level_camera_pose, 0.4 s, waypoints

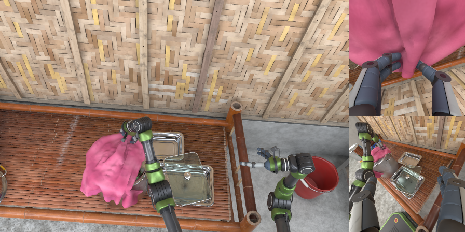R 467 1274 722, -66 52 54, 73 27 63, 126, tips 0 -75 146, 12 74 147, -12 74 147. L -144 1474 928, -7 99 9, -90 -10 43, 23, tips 0 20 146, 12 -20 146, -12 -20 147. Camera 1783, 6 80 60, 100 -7 0
R617818431434552554573527563126t500500500i500500500m500500500 L464869482493599509410490543023t500500500i500500500m500500500

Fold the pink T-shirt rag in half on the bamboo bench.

R617819431434552554573527563126 L465868481477596516413473540023t500499500
